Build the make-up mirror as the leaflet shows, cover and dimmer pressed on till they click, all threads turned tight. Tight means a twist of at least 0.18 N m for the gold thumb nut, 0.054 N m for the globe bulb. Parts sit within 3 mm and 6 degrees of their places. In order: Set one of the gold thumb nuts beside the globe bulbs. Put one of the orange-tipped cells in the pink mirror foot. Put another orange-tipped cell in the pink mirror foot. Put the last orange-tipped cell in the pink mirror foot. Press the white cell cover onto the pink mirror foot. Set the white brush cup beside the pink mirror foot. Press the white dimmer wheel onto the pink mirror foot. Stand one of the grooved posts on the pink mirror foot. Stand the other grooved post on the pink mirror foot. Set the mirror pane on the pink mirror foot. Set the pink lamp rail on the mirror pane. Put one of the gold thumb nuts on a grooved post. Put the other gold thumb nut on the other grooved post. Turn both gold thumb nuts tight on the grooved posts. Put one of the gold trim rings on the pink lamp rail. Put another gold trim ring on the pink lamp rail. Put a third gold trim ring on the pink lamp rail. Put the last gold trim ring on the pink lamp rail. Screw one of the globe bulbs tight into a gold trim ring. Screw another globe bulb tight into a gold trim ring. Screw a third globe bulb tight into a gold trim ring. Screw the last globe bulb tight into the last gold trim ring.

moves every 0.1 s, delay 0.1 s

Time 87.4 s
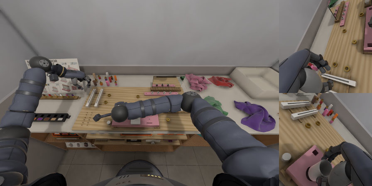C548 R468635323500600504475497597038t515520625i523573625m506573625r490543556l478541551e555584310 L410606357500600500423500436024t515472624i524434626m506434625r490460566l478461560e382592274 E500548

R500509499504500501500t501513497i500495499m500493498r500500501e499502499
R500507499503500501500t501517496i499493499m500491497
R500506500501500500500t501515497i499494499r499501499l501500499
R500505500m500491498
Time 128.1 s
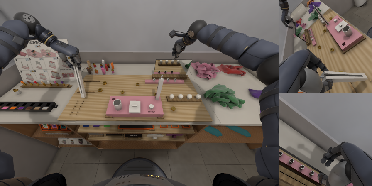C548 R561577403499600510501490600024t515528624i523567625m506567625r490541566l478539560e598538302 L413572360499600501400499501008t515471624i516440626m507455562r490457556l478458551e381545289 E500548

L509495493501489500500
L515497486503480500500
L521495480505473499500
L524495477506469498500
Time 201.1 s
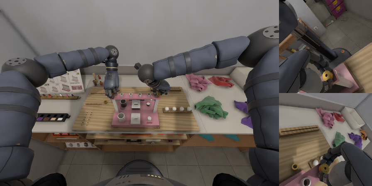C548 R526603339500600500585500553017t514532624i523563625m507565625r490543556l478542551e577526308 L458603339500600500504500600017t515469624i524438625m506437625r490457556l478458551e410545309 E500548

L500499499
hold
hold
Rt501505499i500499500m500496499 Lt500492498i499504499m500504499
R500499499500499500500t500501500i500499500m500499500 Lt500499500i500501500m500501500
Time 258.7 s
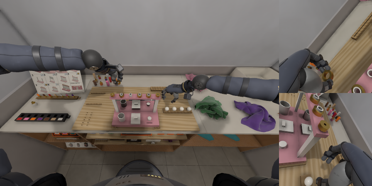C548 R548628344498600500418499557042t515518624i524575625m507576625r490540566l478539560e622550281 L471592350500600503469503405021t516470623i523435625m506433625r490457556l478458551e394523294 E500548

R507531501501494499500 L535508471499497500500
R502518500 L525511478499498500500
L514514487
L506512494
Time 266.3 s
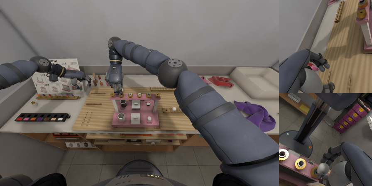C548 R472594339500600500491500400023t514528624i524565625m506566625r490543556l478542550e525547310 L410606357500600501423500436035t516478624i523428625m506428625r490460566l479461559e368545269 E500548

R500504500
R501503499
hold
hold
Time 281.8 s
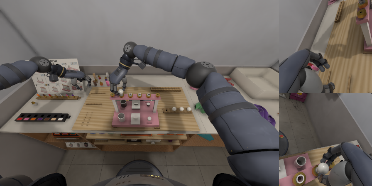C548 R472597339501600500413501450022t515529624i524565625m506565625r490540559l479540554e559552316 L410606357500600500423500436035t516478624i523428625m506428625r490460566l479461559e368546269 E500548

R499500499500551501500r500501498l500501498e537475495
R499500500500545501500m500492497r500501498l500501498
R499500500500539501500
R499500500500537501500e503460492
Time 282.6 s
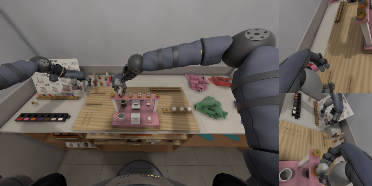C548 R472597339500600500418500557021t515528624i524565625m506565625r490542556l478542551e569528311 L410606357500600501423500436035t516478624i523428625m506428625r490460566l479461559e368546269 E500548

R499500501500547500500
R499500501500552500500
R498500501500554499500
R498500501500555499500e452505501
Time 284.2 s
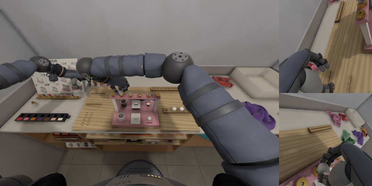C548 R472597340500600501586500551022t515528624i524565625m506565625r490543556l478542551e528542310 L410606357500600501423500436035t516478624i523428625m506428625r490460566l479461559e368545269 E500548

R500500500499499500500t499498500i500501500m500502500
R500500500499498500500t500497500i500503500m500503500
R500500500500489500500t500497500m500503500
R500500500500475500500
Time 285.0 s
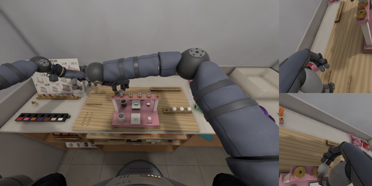C548 R472598340500600500539500592030t514524624i524568625m506570625r490541558l478540553e540540313 L410606357500600501423501436035t516478624i523428625m506428625r490460566l479461559e368546269 E500548

R500500499499446500500l501499504
R500500500500446500500r500500502
R500500500500447501500r500500502
R501500499500449501500e538508496
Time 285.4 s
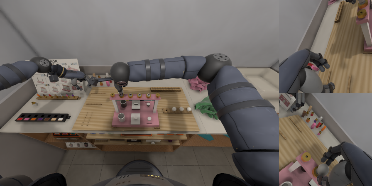C548 R472598339501600500453500588031t515524624i524569625m506570625r490540563l478539558e565546315 L410607357500600501423500436035t516478624i523428625m506428625r490460566l479461559e368546269 E500548

R501500500500452501500r500500501
R501500501499456501500r500500501l501500501
R500500501499458501500r500500502
R500500501500459500500l500500501
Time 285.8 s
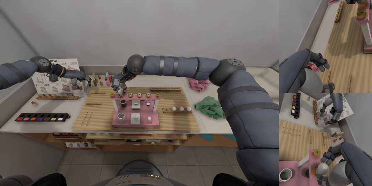C548 R472598339500600500411500546030t515524624i524569625m506570625r490540564l479539558e572549314 L410606357500600501423500436035t516478624i523428625m506428625r490460566l479461559e368546269 E500548

R500500500500458500500l500500501
R500500500500457500500e483515503
R500500500500453500500
R500500500500449500500
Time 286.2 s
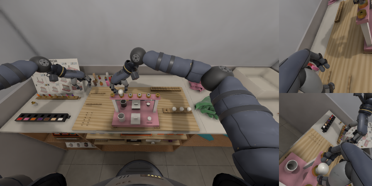C548 R472598339500600500403500477030t515524624i524569625m506570625r490540566l479539559e566557315 L410606357500600501423500436035t516478624i523428625m506428625r490460566l479461559e368546269 E500548

R500500500500447500500e450504503
R500500500500446500500e444488500
R500500500500445500500e438479495
R500499500501447500500
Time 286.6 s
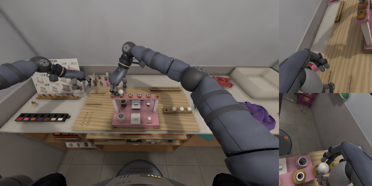C548 R472598339500600499440499420030t515524624i524569625m506570625r490540566l479539559e550557315 L410606357500600501423500436035t516478624i523428625m506428625r490460566l479461559e368546269 E500548

R500499500501455500500
R501499500501466499500
R502500501501482499500
R502500501501494499500
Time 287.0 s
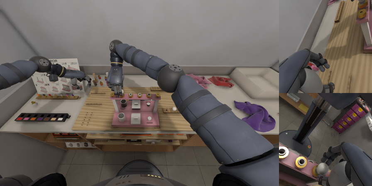C548 R472597339499600499494499400030t515524624i524569625m506570625r490540566l479539559e526552311 L410606357500600501423500436035t516478624i523428625m506428625r490460566l479461559e368545269 E500548

hold
hold
hold
Rt500501500m500499500
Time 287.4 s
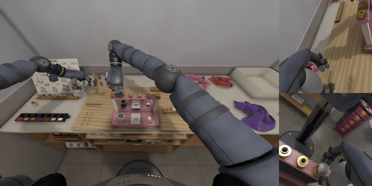C548 R472597339500600500496500400030t515524624i524569625m506570625r490540566l479539559e523552310 L410606357500600501423500436035t516478624i523428625m506428625r490460566l479461559e368545269 E500548

Rt500505500i500496500m500495500
R500499500t500505500
Rt500505500i500495500m501495500
R500500500500501500500t500501499i499500500m500499499
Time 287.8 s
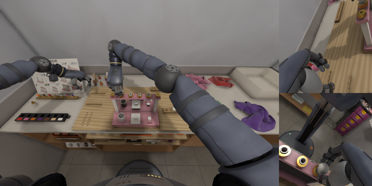C548 R472597339500600500496500400025t515527625i524566625m506567626r490540566l479539559e523552310 L410606357500600501423500436035t516478624i523428625m506428625r490460566l479461559e368545269 E500548

Rt501507498i499498499m500496498r500500499l500500499
R500500500500504500500t501513496i499495498m500494497r500500497l500500497
R500500500500516500500t501516496i499493498m500492497l501500497e523500509 Le500501500
R500500500500529500500r500500497
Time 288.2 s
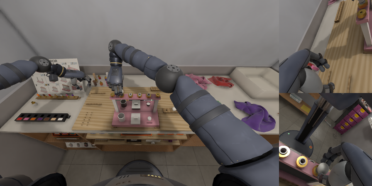C548 R472598340500600500485500401022t516529624i524566625m506566625r490540563l479539557e528552311 L410606357500600501423501436035t516478624i523428625m506428625r490460566l479461559e368546269 E500548

R501499500500540500500r500500497l501501498
R501499499500547501500i499493498l501501498e562505513
R500500499500550501500r500500497l500500498
R500500499500550501500l500500498
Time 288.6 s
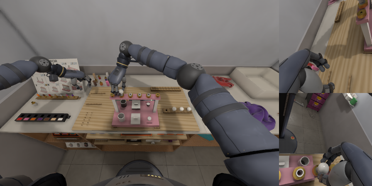C548 R472598339500600500435500424022t515529624i524566625m506566625r490540561l479540555e545554315 L410606357500600501423500436035t516478624i523428625m506428625r490460566l479461559e368546269 E500548

R499499499500550500500r500501497l500500498e550492498
R499499500500550500500
R499500500500547501500r500501498l500501498e532471494
R499499499500543501500e519460493
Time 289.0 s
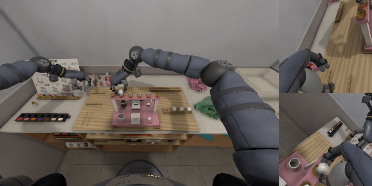C548 R472598339501600500401501487022t515529624i524566625m506565625r490541558l479540552e566551315 L410606357500600501423500436035t516478624i523428625m506428625r490460566l479461559e368546269 E500548

R499499500500539501500
R498499500500537501500r500501499l500501499
R499499500499537501500
R499500500499538500500e490486498
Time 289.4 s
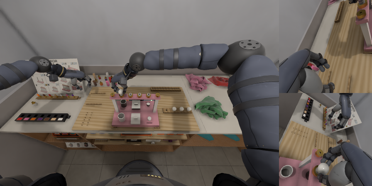C548 R472598339500600500409500542022t515529624i524565625m506565625r490542556l478542551e571534312 L410606357500600501423500436035t516478624i523428625m506428625r490460566l479461559e368546269 E500548

R499500500500540500500e489507504
R499499501500544500500
R499499501500547500500
R499499501500550500500
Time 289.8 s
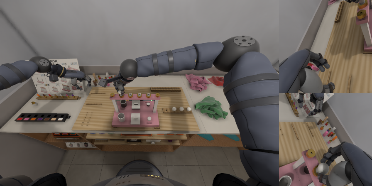C548 R472598339500600499449501586022t515529624i524565625m506565625r490542556l478542551e565532312 L410606357500600501423500436035t516478624i523428625m506428625r490460566l479461559e368546269 E500548

R499499501501551500500
R499499501501551500500e455511501
R499499501500551500500e459533504
R500500501499549500500
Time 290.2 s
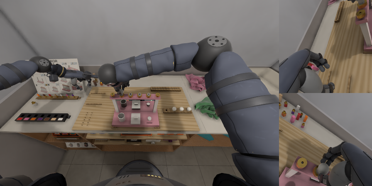C548 R472598340499600501521500598022t513529624i524565625m506566625r490542556l478542551e549532313 L410606357500600501423500436035t516478624i523428625m506428625r490460566l479461559e368546269 E500548

R501500501499543499500
R501499500500538499500t505516496i499495499r499501500
R501499499500536499500
R501500499499530500500t509516496m499491497
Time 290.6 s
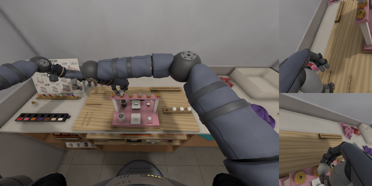C548 R472598340500600501573500568022t510529624i524565625m507566625r490543556l478542551e534542313 L410606357500600501423500436035t516478624i523428625m506428625r490460566l479461559e368546269 E500548

R500500500499517500500
hold
R501500500500501500500
Rt509515495m500492497
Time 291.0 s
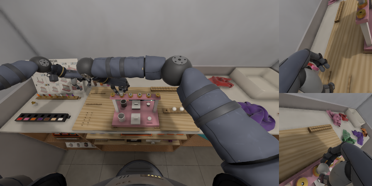C548 R472598340500600500586500551021t511529624i524565625m506566625r489543556l478542551e528545311 L410606357500600501423500436035t516478624i523428625m506428625r490460566l479461559e368546269 E500548

hold
Rt506510498i499496499m500495499
Rt500502500i500499500m500499500
Rt499499500i500501500m500501500
Rt500498500i500503500m500503500
R500496500t500497500i500504500m500504500
R500489500t501494500i500507500m500506500r500499501l500499501e501488498
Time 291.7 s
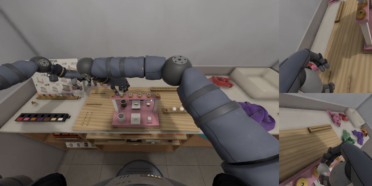C548 R472598340500600500586500551026t511526624i524566625m506567625r489543556l478542551e528545311 L410606357500600501423500436035t516478624i523428625m506428625r490460566l479461559e368546269 E500548

R508483501500497500500t503491500i500507500m500507500r500498504e510481500
R526483501500490500500t503494500r500499503l501498505
R545486502500484500500r500499507l501499504
R557493503500480500500t501500500l501499506e570482507
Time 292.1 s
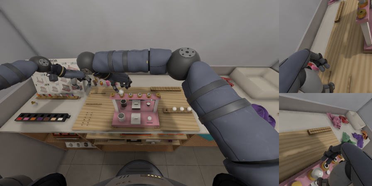C548 R479591340500600500581500559042t514518624i524575625m506575626r490541560l478540554e542537313 L410606357500600501423501436035t516478624i523428625m506428625r490460566l479461559e369546269 E500548

R562498504500477500500r500499505e576484501
R562500503499477500500r500500502l501499503e579492495
R560500502499477500500t501500500r500500501l500500502e580496487
R561500502500477500500l500500501e578500479
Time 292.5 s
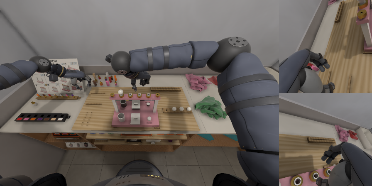C548 R501590341500600500561500579042t514518624i524575625m506575626r490540565l479539559e565533313 L410606357500600501423500436035t516478624i523428625m506428625r490460566l479461559e368546269 E500548

R561503503500476500500e578505471
R560511503500475500500e575512464
R558521502500475499500
R552531502500475499500
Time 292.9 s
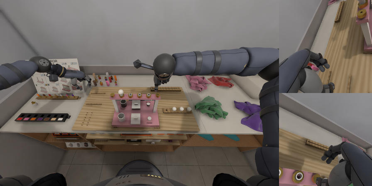C548 R527592343499600500529500596042t515518624i524575625m506575626r490540566l479539560e599535301 L410606357500600501423501436035t516478624i523428625m506428625r490460566l479461559e368546269 E500548

R546538502500475500500
R540545502500475500500
R536549502500476500500e529523464
R534551502500476500500e522518469
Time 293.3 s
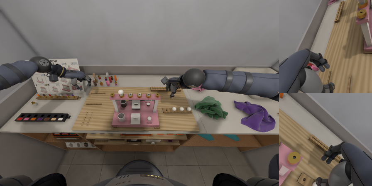C548 R549611343500600500488500599042t515518624i524575625m506575626r490540566l479539560e624549279 L410606357500600501423500436035t516478624i523428625m506428625r490460566l479461559e368546269 E500548

R532551502500477500500e515516476
R529550502500479500500e509513485
R523544501501483501500e504508493
R514532501501489501500e501506498
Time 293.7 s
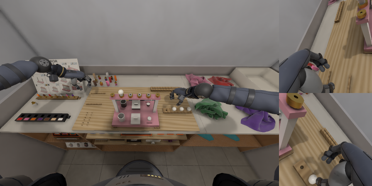C548 R561630344500600499460501591042t515518624i524575625m506575626r490540566l479539560e628554272 L410606357500600501423500436035t516478624i523428625m506428625r490460566l479461559e368546269 E500548

R506520501500495500500
R501509500
hold
hold
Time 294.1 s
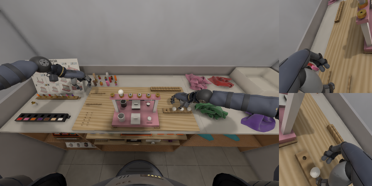C548 R565640344500600499450501587042t515518624i524575625m506575626r490540566l479539560e628556272 L410606357500600501423500436035t516478624i523428625m506428625r490460566l479461559e368546269 E500548

hold
hold
R500506500501500500500
R501514499
R501520499
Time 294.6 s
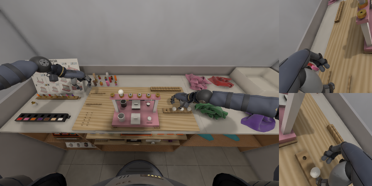C548 R565642344500600500450500587042t515518624i524575625m506575626r490540566l479539560e627557273 L410606357500600501423500436035t516478624i523428625m506428625r490460566l479461559e368546269 E500548

R501522499
R500519500
R500513500
hold
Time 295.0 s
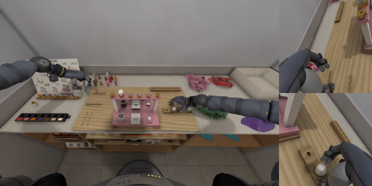C548 R565649344500600500450500587042t515518624i524575625m506575626r490540566l479539560e626560274 L410606357500600501423500436035t516478624i523428625m506428625r490460566l479461559e368546269 E500548

R500501500
hold
hold
Rt500508500i500492500m500491500
Rt500502500i499500500m500498499
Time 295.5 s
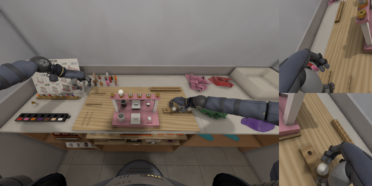C548 R565651344500600500450500587042t515518624i524575625m506575626r490540566l479539560e626561274 L410606357500600501423500436035t516478624i523428625m506428625r490460566l479461559e368546269 E500548

Rt500507499i499498500m500497499r500500499l500500499
Rt500504500i500495500m500495500r500500501l501500500
Ri500496500m500496500r500500501
Rt500503500i500495500m500496500l500500501
